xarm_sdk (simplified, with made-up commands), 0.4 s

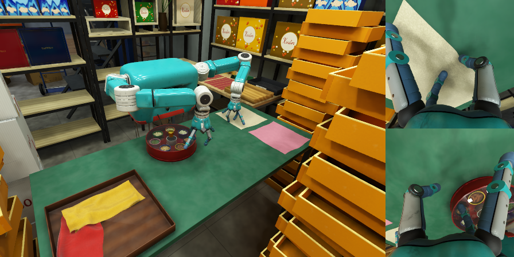R 510 -71 121, 0 0 -100, -98 -21 0, 50, tips 0 -31 123, 95 0 109, 0 32 123, -96 0 108. L 313 355 14, 0 1 -100, -1 -100 -1, 33, tips 0 31 125, 96 0 108, 0 -15 123, -93 0 111. Base. Camera 1097 -560 648, -68 52 -52, 59 81 4
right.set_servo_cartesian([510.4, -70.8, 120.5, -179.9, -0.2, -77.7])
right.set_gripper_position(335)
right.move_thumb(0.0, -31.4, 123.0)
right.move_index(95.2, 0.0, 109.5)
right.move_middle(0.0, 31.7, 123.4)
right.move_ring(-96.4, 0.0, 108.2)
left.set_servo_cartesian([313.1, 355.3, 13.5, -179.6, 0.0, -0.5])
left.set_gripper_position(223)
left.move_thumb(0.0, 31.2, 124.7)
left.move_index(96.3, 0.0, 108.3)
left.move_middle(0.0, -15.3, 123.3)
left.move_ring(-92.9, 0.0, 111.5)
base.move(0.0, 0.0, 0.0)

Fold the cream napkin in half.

right.set_servo_cartesian([510.7, -70.0, 120.5, -179.9, -0.2, -77.7])
right.set_gripper_position(340)
right.move_thumb(0.0, -32.2, 123.2)
right.move_index(97.0, 0.0, 108.6)
right.move_middle(0.0, 31.9, 123.4)
right.move_ring(-96.3, 0.0, 108.3)
left.set_servo_cartesian([313.0, 361.3, 9.5, -178.6, 0.2, -0.3])
left.set_gripper_position(101)
left.move_thumb(0.0, 21.1, 122.9)
left.move_index(95.3, 0.0, 108.4)
left.move_middle(0.0, -6.6, 123.4)
left.move_ring(-96.1, 0.0, 108.4)
base.move(0.2, 0.0, 0.0)
